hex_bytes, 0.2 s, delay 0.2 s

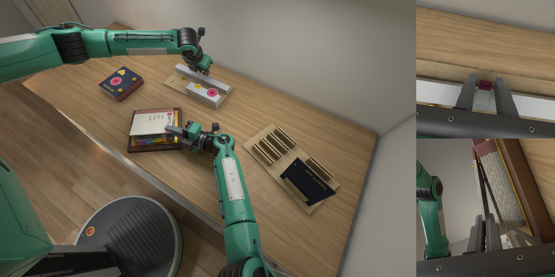R -155 590 369, -91 9 40, 2 98 -18, 3. L -35 611 686, 23 91 35, 84 -1 -55, 27. Base. Camera 659, -2 87 49, 100 3 0

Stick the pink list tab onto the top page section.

800800800800800800FEF7FF80080080380C801DAB800800800
